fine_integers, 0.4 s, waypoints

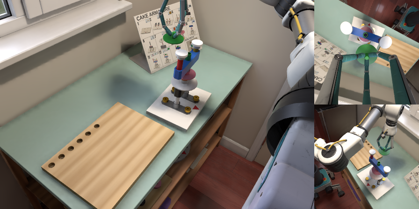R 528 -498 362, 0 0 -100, 9 100 0, 11, tips 0 -11 198, 11 6 198, -10 6 198. Base. Camera 86 277 830, 39 -62 -69, -81 -58 7
52849,-49832,36177,-1487,-31371,5,1080,0,-1133,19812,1087,626,19837,-987,595,19828,0,0,0

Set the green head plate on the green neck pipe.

51111,-51062,33690,-1372,-31388,65,0,0,-399,19570,-213,-74,19337,135,-65,19366,-1,3,-1
